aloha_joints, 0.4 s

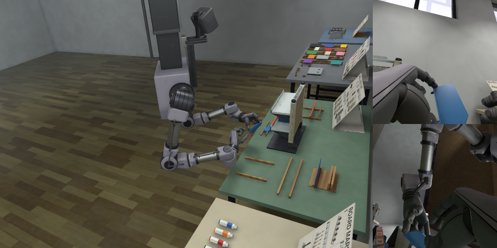R joints -23 1 120 108 -62 -157, 373 -26 187, 87 50 2, -44 74 51, 20, tips 15 29 124, 22 65 125, 5 64 125, -11 40 66, -27 38 60. L joints -5 0 112 90 -57 -40, 450 20 192, 16 -92 -35, -66 16 -73, 51, tips 16 -3 125, 25 -92 126, 5 -45 63, -12 -42 56, -28 -40 51. Torso joints 432. Base. Camera 104 -1474 1095, -4 87 -49, 99 -1 -10
[-0.095, -0.003, 1.955, 1.569, -0.987, -0.698, 0.53, 0.016, -0.003, 0.125, 0.025, -0.092, 0.126, 0.005, -0.045, 0.063, -0.012, -0.042, 0.056, -0.028, -0.040, 0.051, -0.393, 0.015, 2.092, 1.890, -1.080, -2.739, 0.21, 0.015, 0.029, 0.124, 0.022, 0.065, 0.125, 0.005, 0.064, 0.125, -0.011, 0.040, 0.066, -0.027, 0.038, 0.060, 0.432, 0.000, 0.000, 0.000]

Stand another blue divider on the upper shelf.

[-0.095, -0.002, 1.955, 1.568, -0.987, -0.697, 0.37, 0.018, -0.023, 0.125, 0.024, -0.073, 0.126, 0.005, -0.045, 0.063, -0.012, -0.043, 0.056, -0.027, -0.040, 0.051, -0.369, -0.033, 2.101, 1.805, -1.083, -2.676, 0.21, 0.015, 0.029, 0.124, 0.022, 0.064, 0.125, 0.005, 0.064, 0.125, -0.011, 0.040, 0.067, -0.027, 0.038, 0.060, 0.432, 0.000, 0.000, 0.000]
